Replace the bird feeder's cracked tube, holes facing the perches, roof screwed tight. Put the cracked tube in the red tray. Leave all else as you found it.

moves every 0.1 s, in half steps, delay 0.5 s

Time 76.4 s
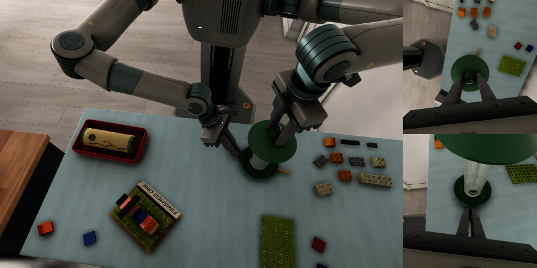C561 R526678328551583478460500409007e412604366 L544630320500600500528500404041e623565350

L497498501500358500500e488466513
L499498502500358500500
L497498501500358500500
L499496502500358500500e486466512
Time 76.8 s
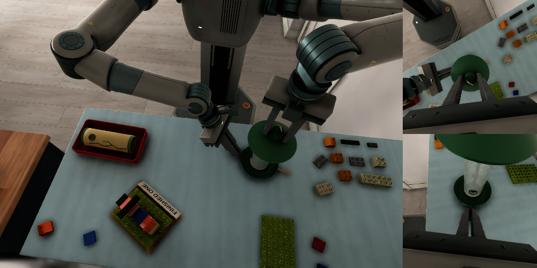C561 R526678328551583478460500409007e412604366 L544630320500600500594500465041e623561352

L499498504500356500500
L499496504500356500500e480458517
L499498504500382500500
L499498502500426500500
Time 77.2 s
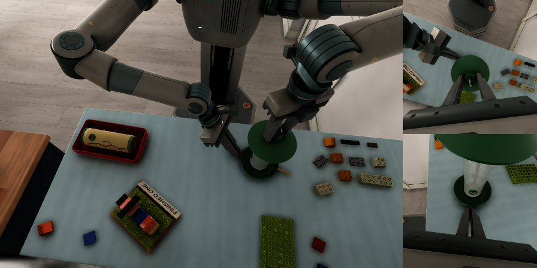C561 R526678328551583478460500409007e412604366 L544630320500600500589500545041e622555354

hold
hold
L497498501500498500460
hold
